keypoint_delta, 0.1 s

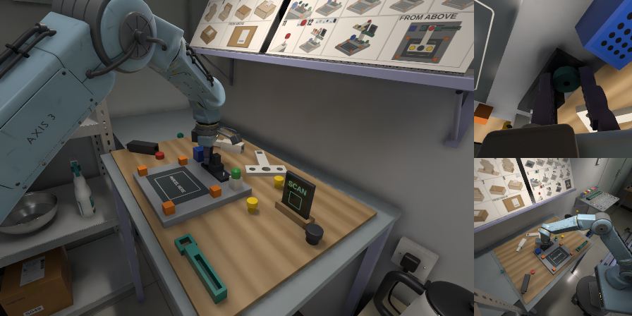R -75 327 640, 0 100 0, 17 0 98, 26. Camera 392, 2 44 90, 100 -5 0

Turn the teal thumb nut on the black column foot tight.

R495500503484500512515500490
